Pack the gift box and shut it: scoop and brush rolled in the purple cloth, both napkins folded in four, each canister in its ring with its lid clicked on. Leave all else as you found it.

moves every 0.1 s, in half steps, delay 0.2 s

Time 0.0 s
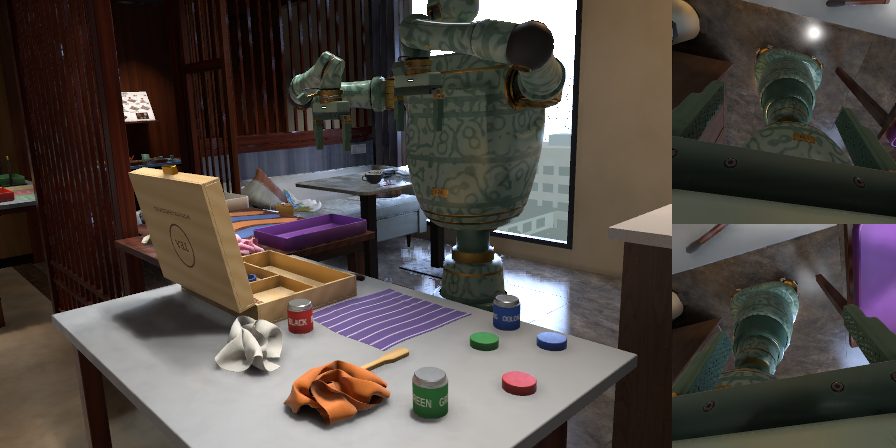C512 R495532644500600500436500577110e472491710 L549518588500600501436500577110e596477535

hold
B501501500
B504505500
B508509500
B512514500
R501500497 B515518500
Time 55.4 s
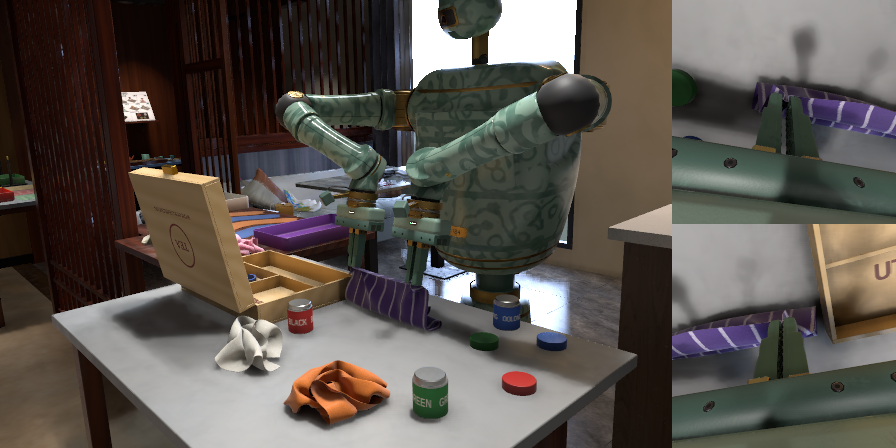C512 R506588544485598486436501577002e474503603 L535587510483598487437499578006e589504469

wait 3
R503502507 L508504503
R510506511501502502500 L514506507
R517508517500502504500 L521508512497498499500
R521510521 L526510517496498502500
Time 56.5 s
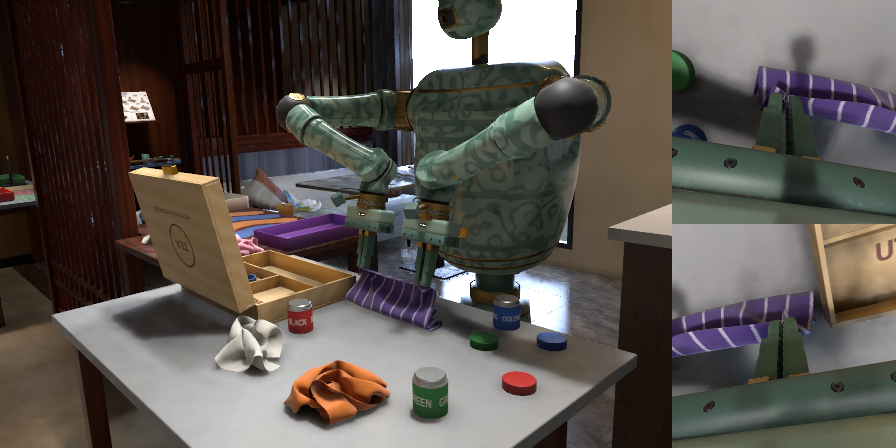C512 R511590549482597484436501577002e474504602 L540590515482597486437499577006e588506469

R521522521 L526522519
R522524518 L526522517
R520526519 L525524515
R520526519 L523526516
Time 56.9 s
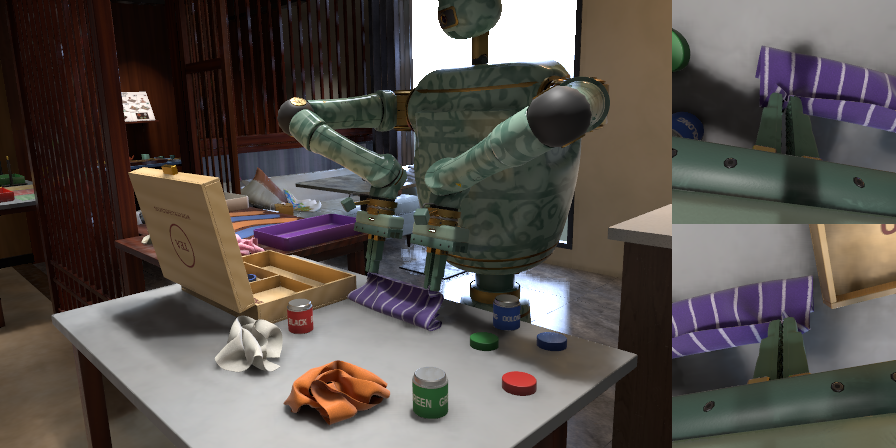C512 R516594552481597485437500577002e475507600 L545594519482597485437500578006e586509470

R517526518e504528494 L520528515
R517528517 L519530513
R513524514 L516524510
R510518511 L514518507
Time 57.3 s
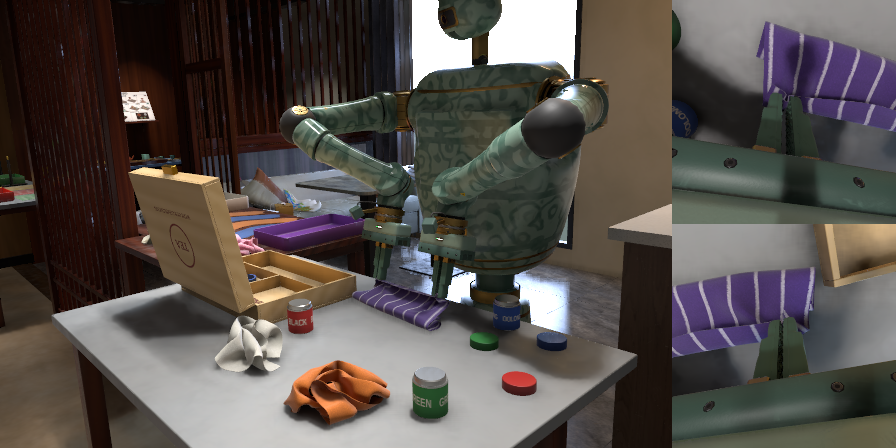C512 R520600556481597485437500577002e476512598 L549599522482597485437500578006e585513471

R503510507
hold
R499502503
hold
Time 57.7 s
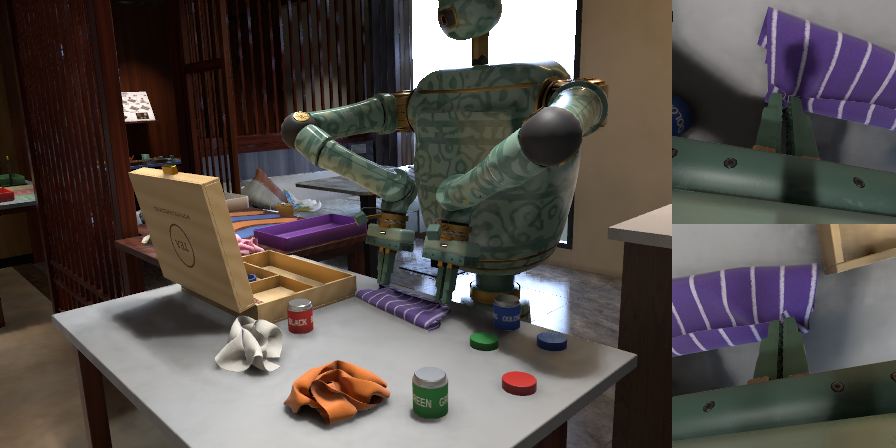C512 R522603557481597485437500577002e477515597 L551602524482597485437500578006e584516472

R499502503 L502502499
R501510502 L500512500
R503518501 L498520501498498501500
R503516501
R502506499
hold
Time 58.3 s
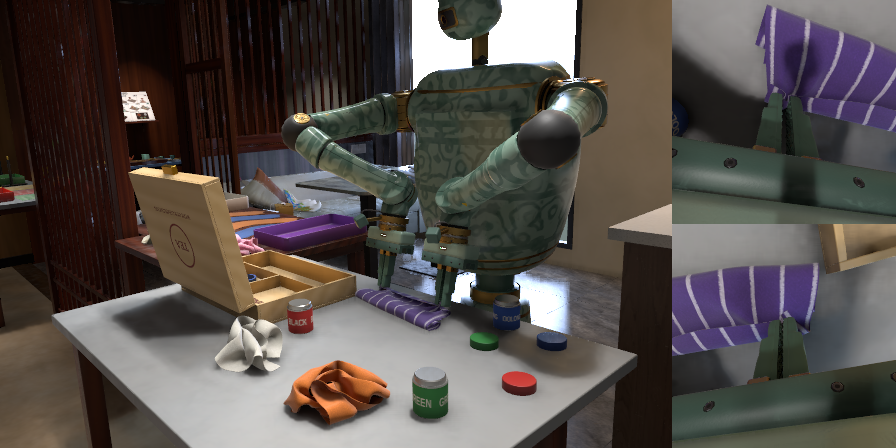C512 R522605557481597485437500577002e477517596 L551604524482597484436500577006e583518472

hold
R500500500500500500505
hold
R501500502500500500509 L501500502500500500507
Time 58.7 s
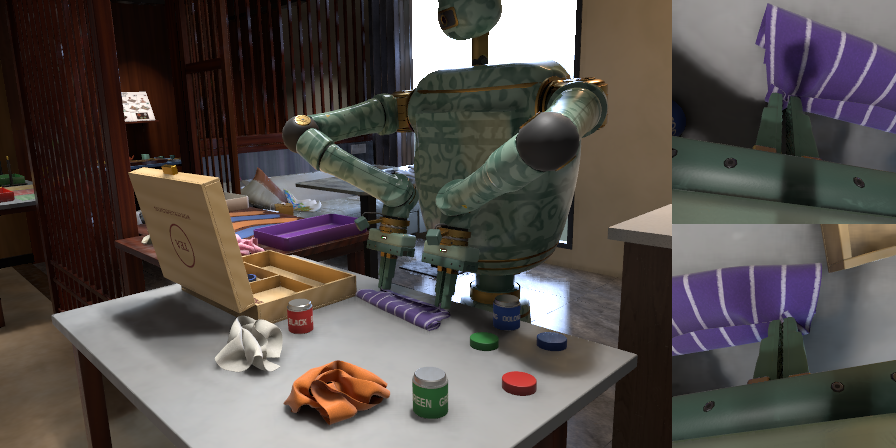C512 R523605557481597485437499578002e478517596 L551605524481597484436500577006e583518472

hold
hold
L500500500
R500498500500500500509 L500500500500500500509
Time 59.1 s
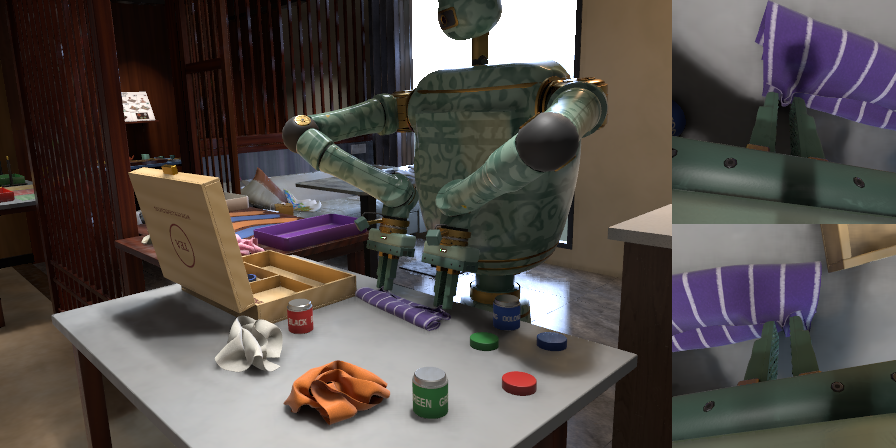C512 R523606557481597485437499578013e478517596 L551605524482597484436501577013e583518472

hold
R500500500498500501504 L500500500500500500504
hold
hold
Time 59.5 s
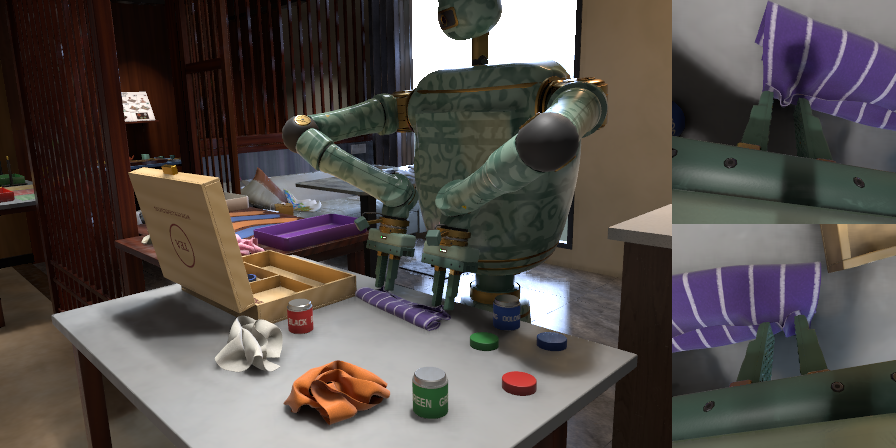C512 R522605557481597485437499578022e478517596 L551605524482597484436501577022e583518472

hold
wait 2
R504486503504500498500 L504486505502500499500
R507472506505502496503 L509470505505500496503
R507458506505508491500 L512458503507500492500
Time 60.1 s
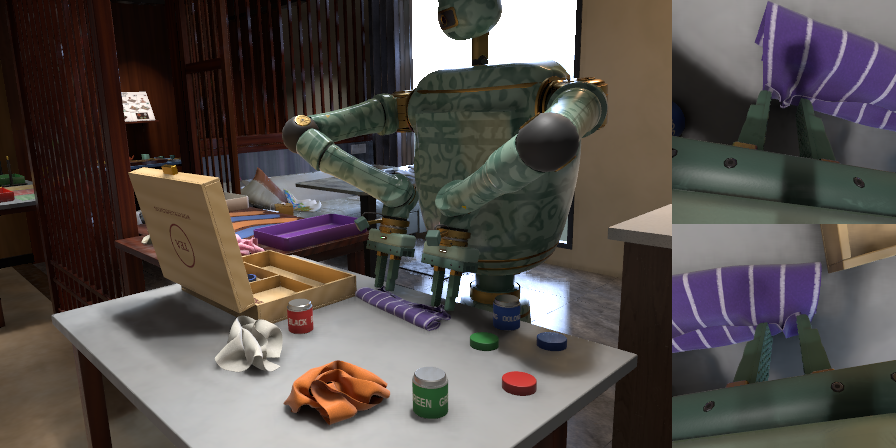C512 R522606557481597485437500578026e478517596 L551605524482597484436501577026e583519472

R507454506506514489506 L513454500508498489506
R504462503506522489500 L512458497509496491500
R499472498504528489506 L510468489507492492504
R496478497505530491500 L510474484506492493500
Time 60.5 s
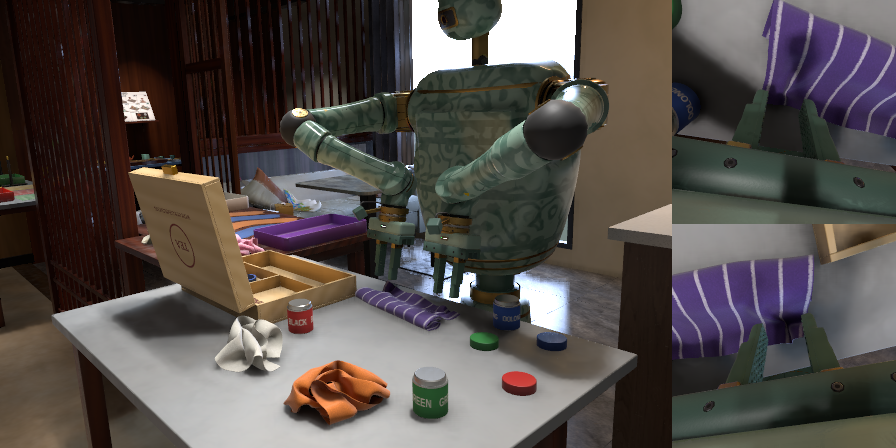C512 R524598558486598489441500581035e476513598 L553597524486598489436500577032e586513470

R495482498503530492505 L508476485506492493504
R496482495503532492500 L508478485506492495500
R496482495503532492506 L508478483506492495504
R496482497504530494500 L509480482506492493500
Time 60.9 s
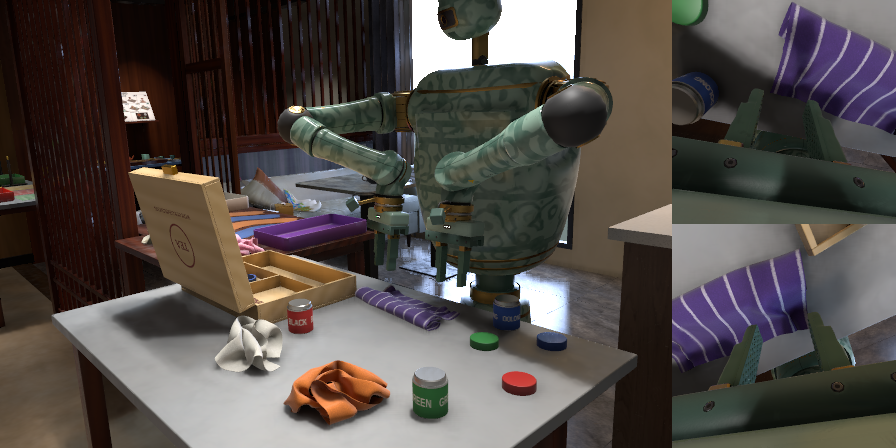C512 R523593557491599494460501592046e474512601 L555591521492599493432500573040e592508467

R496484495502530495505 L508480483504492494503
R497484493502532495500 L508480483505490496500
R498486492502532495504 L508480483505490496503
R501488488502532495500 L509484482503490496500
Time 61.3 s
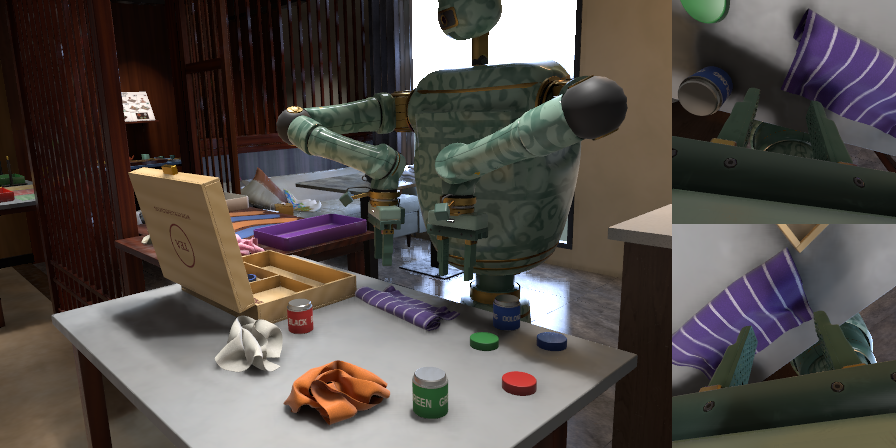C512 R522589556495600498483501599057e474512604 L557587518497600497428500569047e598506465

R500490487500532496504 L509486481501490497500
R501490484499532498500 L508486479501488497500
R500492482499532498504 L508486479502488499504
R502494481502532499500 L508490479502488499500
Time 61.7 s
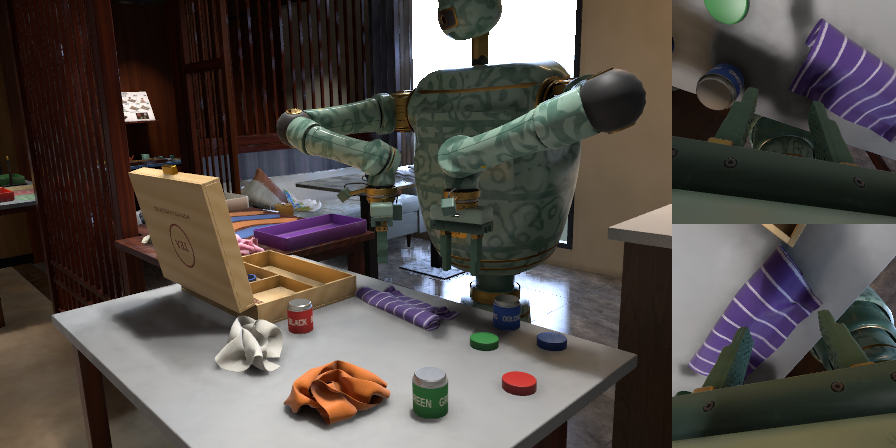C512 R522586554499600500507500600065e473514604 L558583514499600499423500563050e604503463

R504494480500532500503 L507490477500488500500
R506496480500532500500e507516488 L507490477500488500500
R505496478500532500504 L508492479500488500500
R503496479500532500500 L507492477500486500500
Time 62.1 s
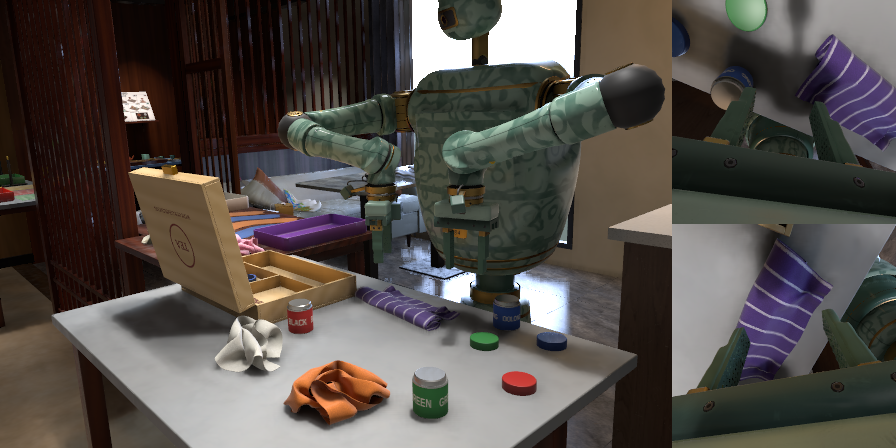C512 R522585550500600501529499596072e475515602 L560581509500600500418500557054e610502462

R503496479500532500503 L507492477500486500504
R503496479500532500500 L507490477500488500500
R503496479498532501503 L507490477499488498503
R506496480498532501500 L507492477499486498500
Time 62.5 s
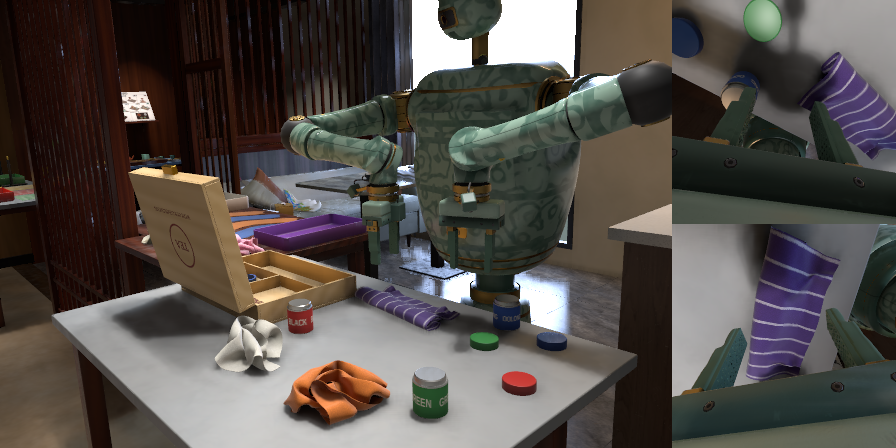C512 R523584545500600501553499585079e476518599 L561579504500600500412500547056e615501461

R504496480500530500500 L507492477500488500500
R503496483500524500500 L507492481500490500500
R503498488500518500500 L505494487498492501500
R502498495
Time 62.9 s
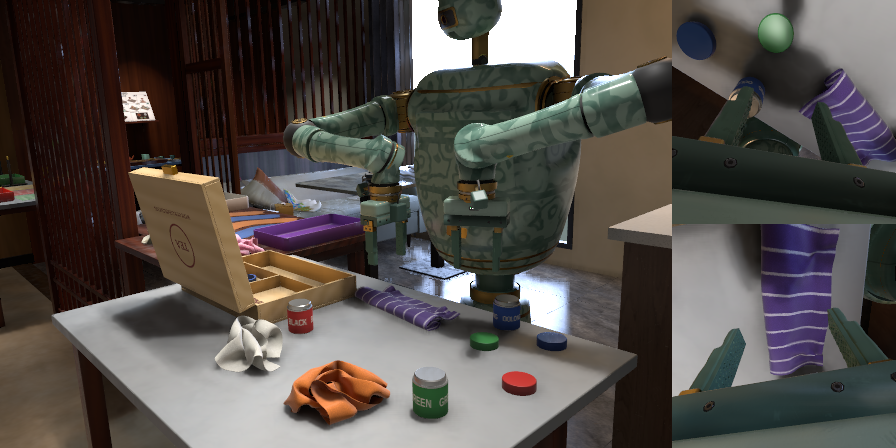C512 R524584541500600501572500569082e478520596 L563577499500600500408500539059e620501461

R499498498500502500503
R500498500
hold
hold
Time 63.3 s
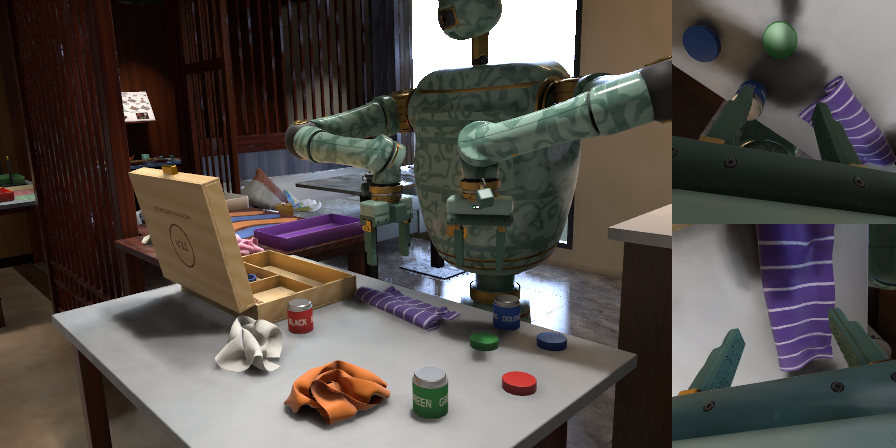C512 R524583539500600501577499563085e479520594 L563577497500600500407500536059e622501461

hold
R501510497498502501497
R503520492498504501493
R506530489500506500500
R507536486500508500496
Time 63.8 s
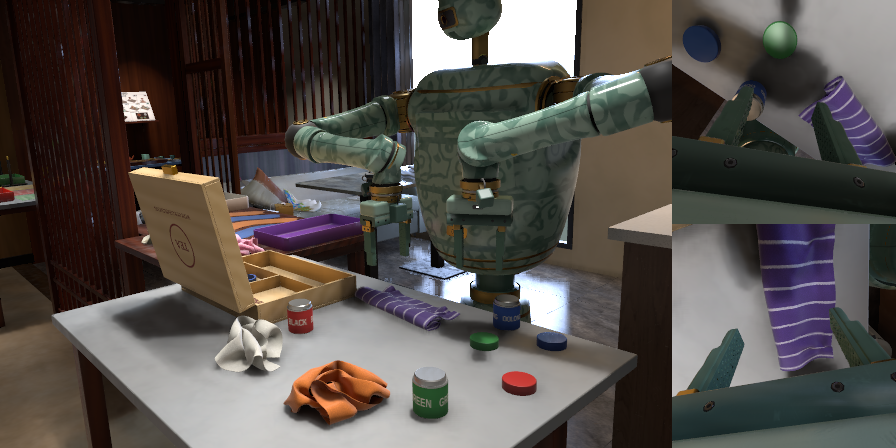C512 R524584538500600500578500563082e479521594 L563577497500600500407500536059e622500461

R506540484500508500500
R506542484500508500500
R505544487498508501500
R504544489
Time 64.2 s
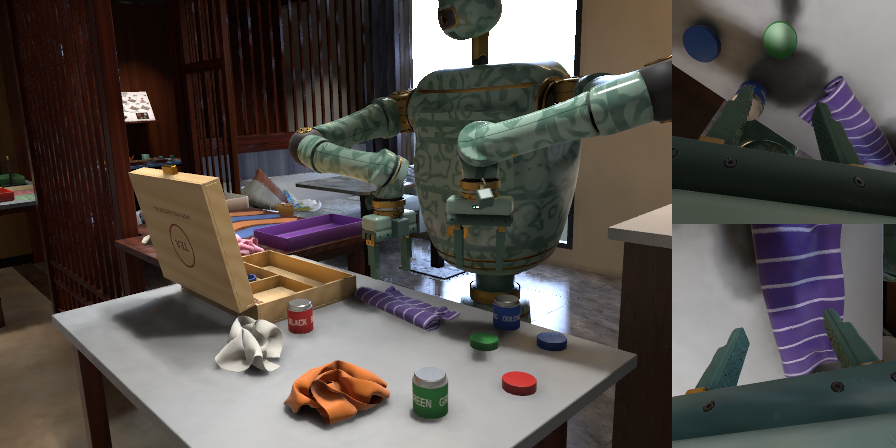C512 R525592535500600501581500559074e482525592 L563577497500600500407500536059e622500461

R504544494498502501500e513534500
R501542497498502501497
R501536502
R501524502500500500500
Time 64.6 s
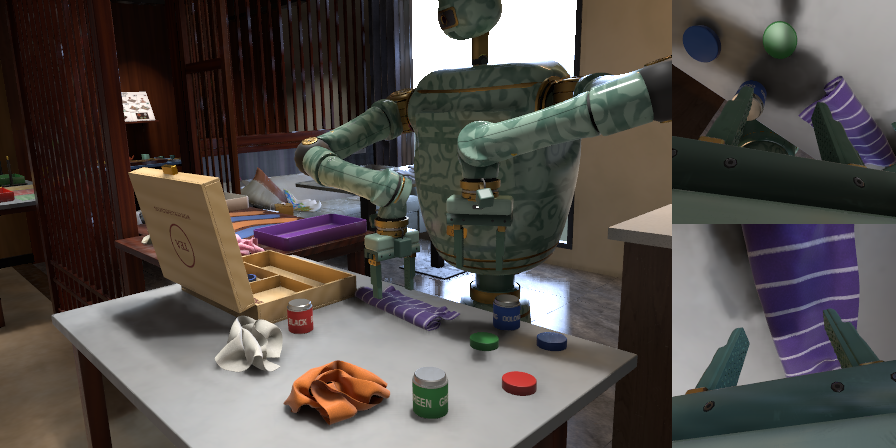C512 R526601533499600500583500556074e485532591 L563577497500600500407500536059e622500461

R500512500
hold
hold
hold
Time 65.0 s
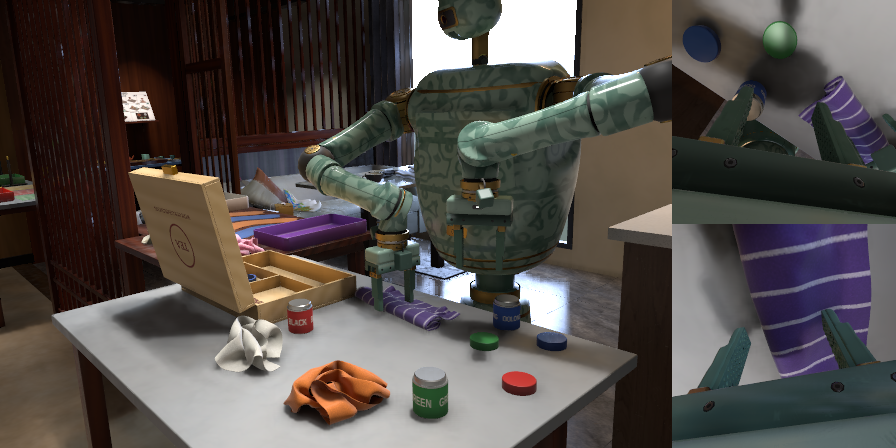C512 R526607533499600500583500555071e487536591 L563577497500600500407500536059e622500461

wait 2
R501502502
R501506502
R500508500
R500506500
hold
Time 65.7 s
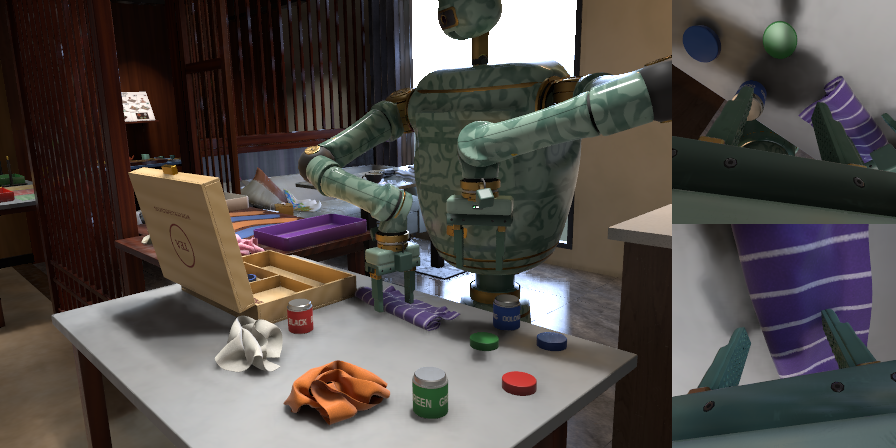C512 R526608533499600500583501555071e487536591 L563577497500600500407500536059e622500461

hold
R500500500
hold
R502500499500500500497
hold
R501498502
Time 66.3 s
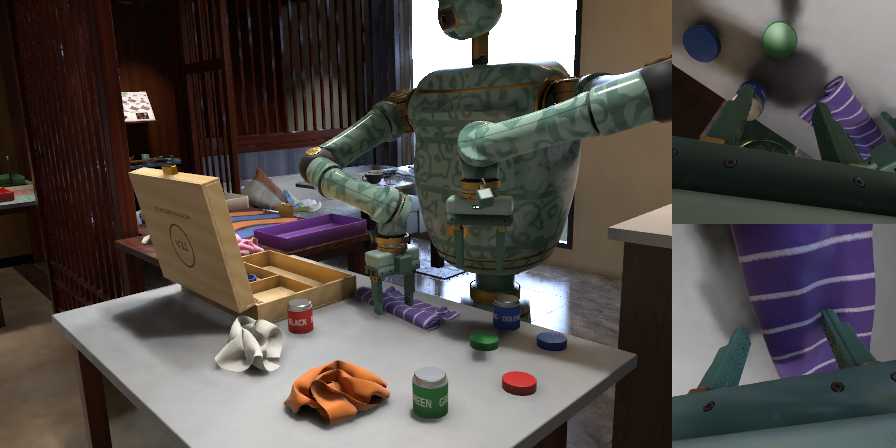C512 R526609533499600500583501555071e487537591 L563577497500600500407500536059e622500461

R501498502500500500494
hold
R500500500500500500494
hold
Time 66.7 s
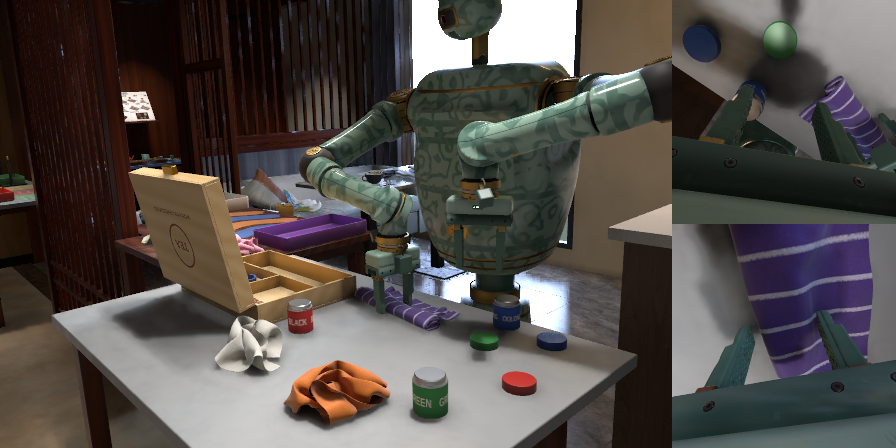C512 R526609533499600500583500555062e487537591 L563577497500600500407500536059e622500461

R500500500500500500493
hold
R501498502500500500494
hold
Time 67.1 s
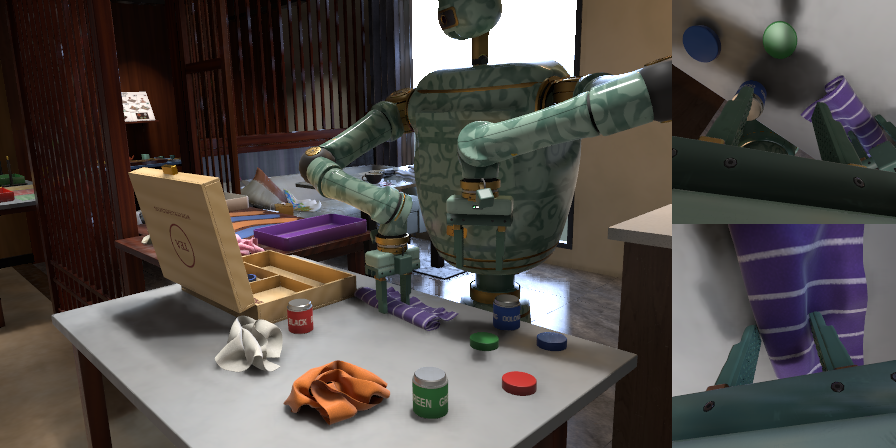C512 R526609533500600500583500555049e487537591 L563577497500600500407500536059e622500461

R500500500500500500496
R500500500
hold
R501498502500500500494
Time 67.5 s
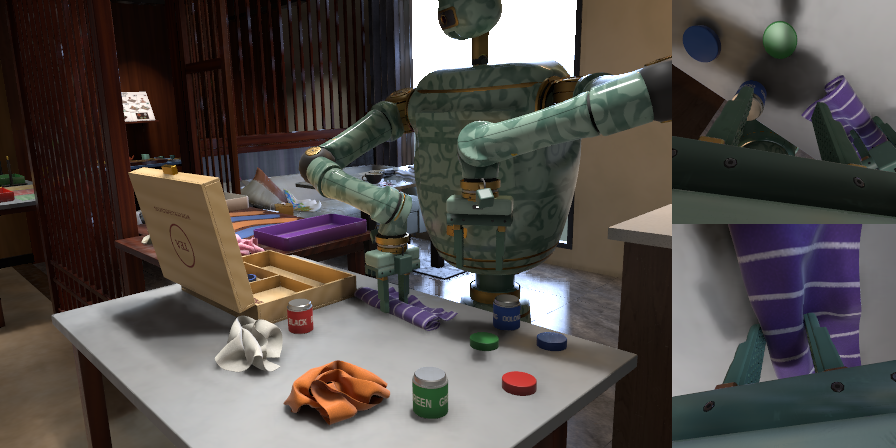C512 R526609533500600500583500555039e487537591 L563577497500600500407500536059e622500461

hold
R500500500500500500497
hold
hold
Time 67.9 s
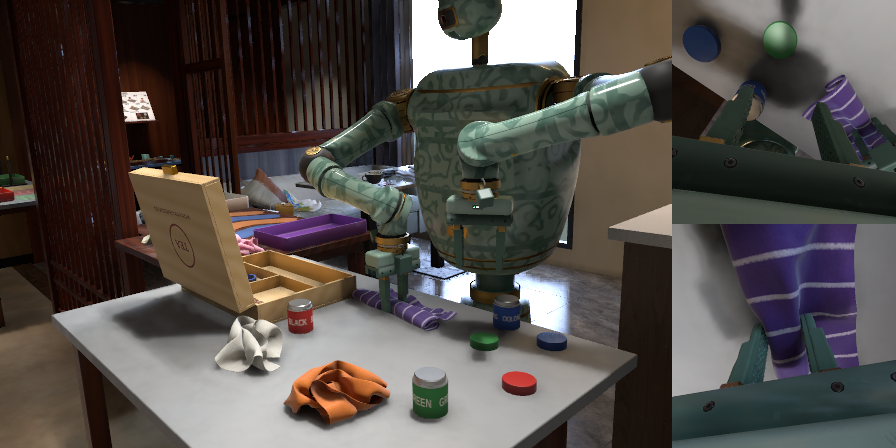C512 R526609533500600500583500555032e487536591 L563577497500600500407500536059e622500461

R501500502498500501494
hold
R500500500500500500494
hold
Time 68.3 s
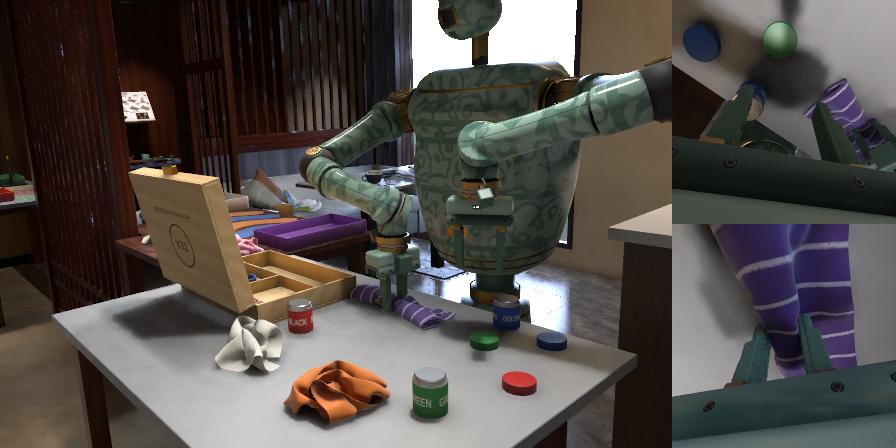C512 R526609533499600499583501555028e487536591 L563577497500600500407500536059e622500461

hold
hold
R501500502500500500494
hold
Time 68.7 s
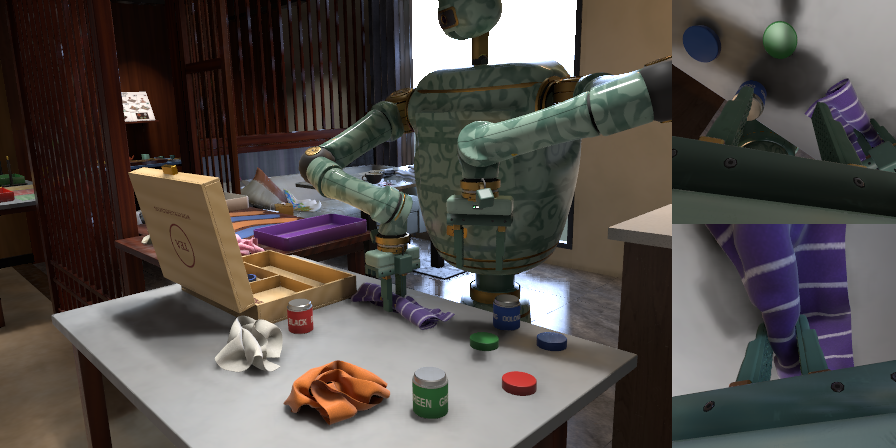C512 R526609533499600500583501555023e487537591 L563577497500600500407500536059e622500461

R500500500500500500494
hold
hold
hold
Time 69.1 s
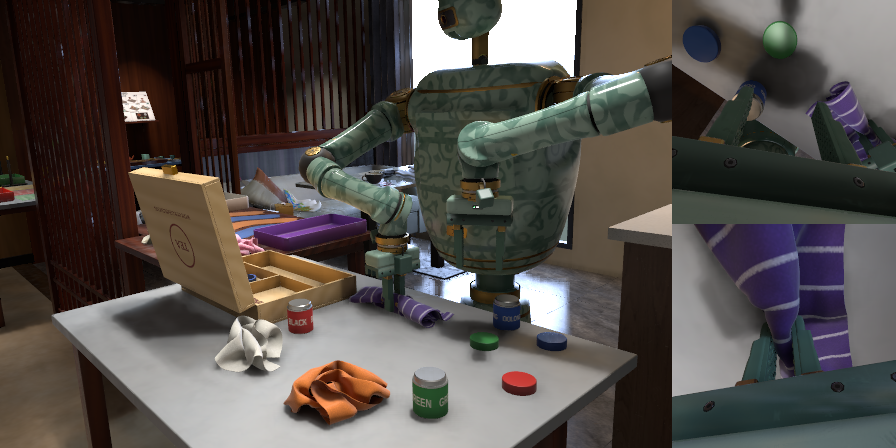C512 R526609533500600500583500555016e487537591 L563577497500600500407500536059e622500461

R501498502500500500495
R501498502500500500504
hold
hold
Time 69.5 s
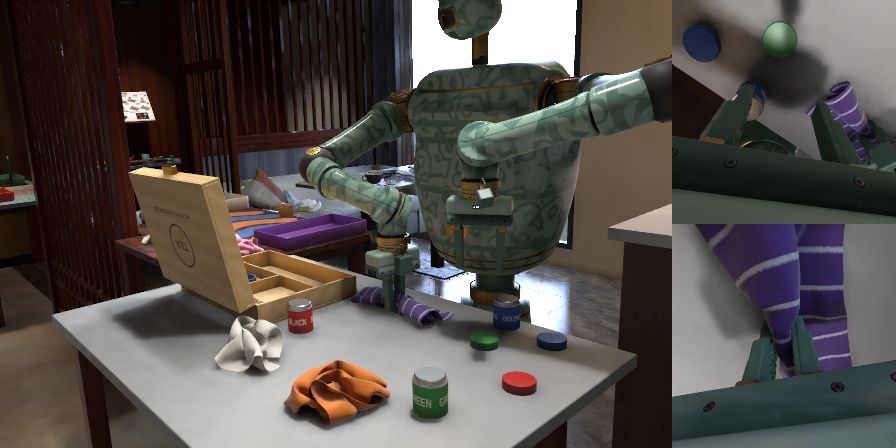C512 R526609533500600500583500555015e487537591 L563577497500600500407500536059e622500461

hold
hold
hold
hold
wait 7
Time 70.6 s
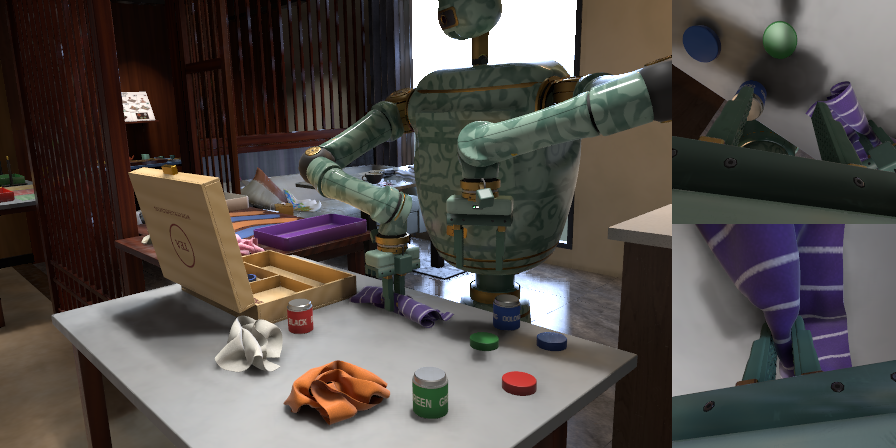C512 R526609533500600500583500555015e487537591 L563577497500600500407500536059e622500461

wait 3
R500490500
R500480500
R500470500
R500464500
R498460501
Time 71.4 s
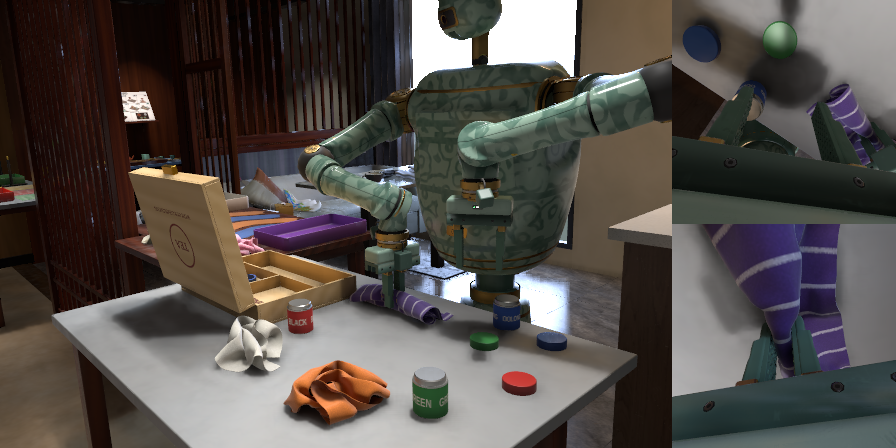C512 R526606533500600500583500555015e486535591 L563577497500600500407500536059e622500461

R499458503
R495458503500498500500
R493460503
R489460505500496500500
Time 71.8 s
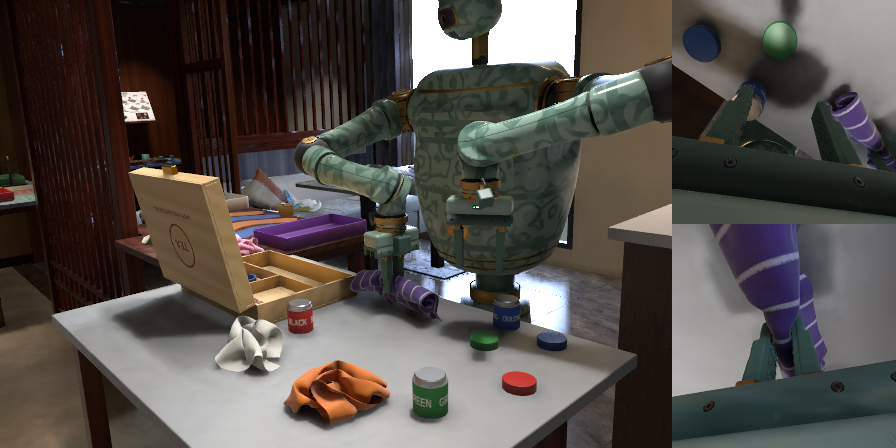C512 R525598533500600500583501555015e484530591 L563577497500600500407500536059e622500461

R487460506
R486462504502496499500
R486462504502496499500
R491470504
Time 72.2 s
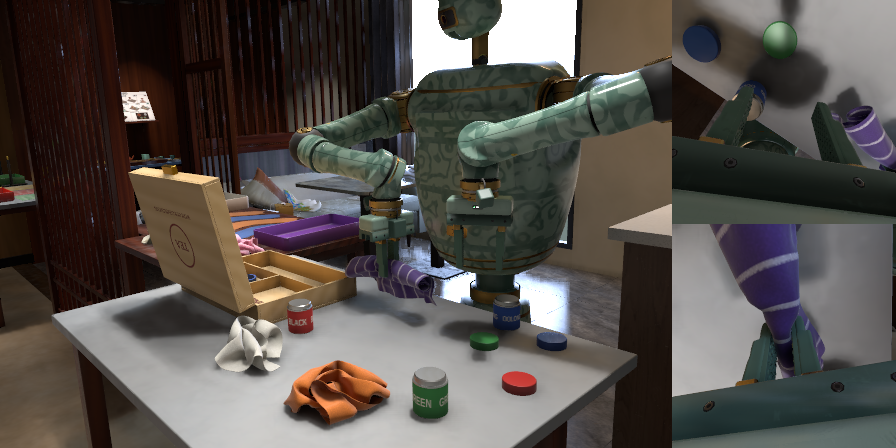C512 R523589534500600499582501557015e482525592 L563577497500600500407500536059e622500461

R493478503500498500500
R496488502
R498496501
hold
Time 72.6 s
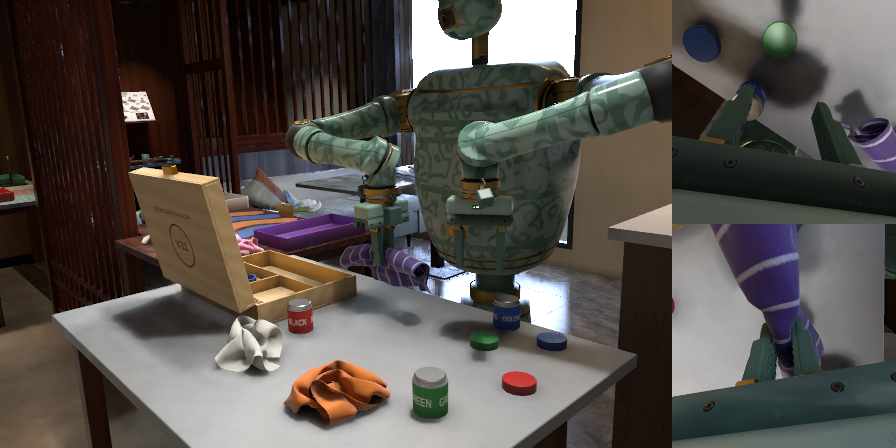C512 R521584534500600500581500559015e480520593 L563577497500600500407500536059e622500461

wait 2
R487498510
R470498521500498500500
R450496530e476500547
R438496538500498500500
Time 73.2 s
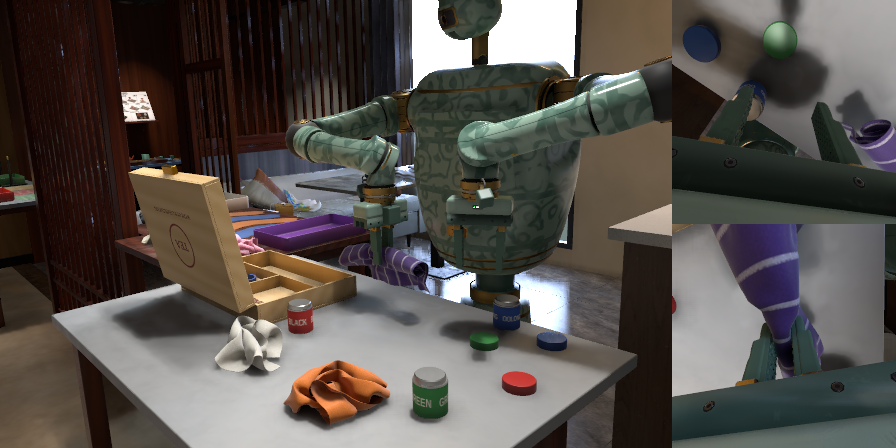C512 R520584535500600500581500559015e479520594 L563577497500600500407500536059e622500461

R434498542500496500500
R432498543
R433498545500498500500
R433500547501498502500
